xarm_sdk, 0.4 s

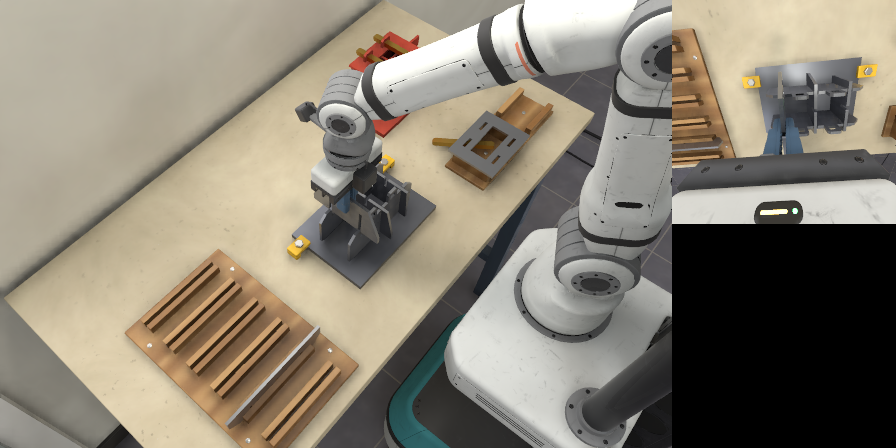R 411 160 130, 0 0 -100, -2 -100 0, 5. Camera 71 586 928, 35 -41 -85, -76 -64 0
arm.set_servo_cartesian([411.2, 159.7, 129.6, -179.9, 0.1, -1.0])
arm.set_gripper_position(38)

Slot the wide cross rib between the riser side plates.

arm.set_servo_cartesian([410.8, 159.7, 99.5, -179.9, 0.1, -1.0])
arm.set_gripper_position(0)
